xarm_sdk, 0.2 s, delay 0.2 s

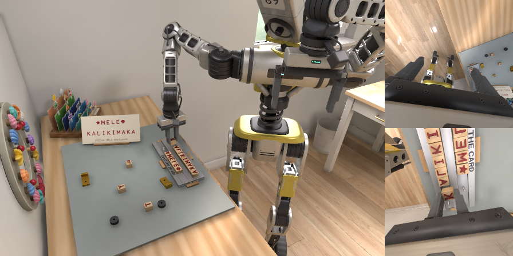R 72 -410 73, 0 0 -100, 62 -78 0, 25. L 442 -13 475, 0 0 -100, 0 -100 0, 110. Base. Camera 1026 -171 766, -83 -13 -54, -16 99 0
right.set_servo_cartesian([71.7, -410.3, 73.3, 179.9, 0.1, 38.4])
right.set_gripper_position(194)
left.set_servo_cartesian([442.2, -13.1, 474.5, 180.0, -0.1, 0.1])
left.set_gripper_position(850)
base.move(0.0, 0.0, 0.0)

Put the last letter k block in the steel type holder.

right.set_servo_cartesian([60.4, -407.4, 57.4, 180.0, 0.0, 35.3])
right.set_gripper_position(8)
left.set_servo_cartesian([442.2, -13.6, 475.2, 180.0, -0.1, 0.0])
